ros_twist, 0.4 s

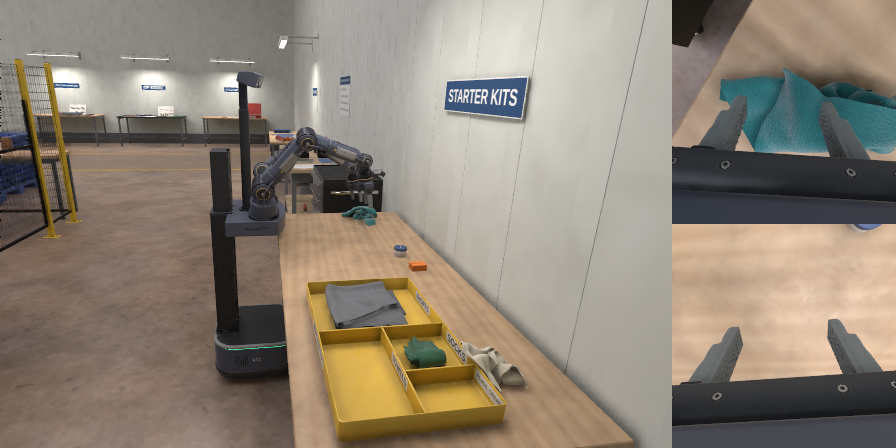R 594 -253 1053, 14 0 -99, 0 -100 0, 80. L 652 285 943, 23 13 -97, 50 -87 0, 67. Base. Camera 85 -2273 1594, 16 94 -30, 99 -16 2

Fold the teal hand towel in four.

right_twist: {linear: {x: 0.000, y: 0.000, z: 0.000}, angular: {x: 0.00, y: 0.00, z: 0.00}}
right_gripper: {position: 0.080}
left_twist: {linear: {x: 0.015, y: 0.017, z: -0.055}, angular: {x: 0.00, y: 0.01, z: -0.37}}
left_gripper: {position: 0.058}
cmd_vel: {linear: {x: 0.000, y: 0.000}, angular: {z: 0.000}}
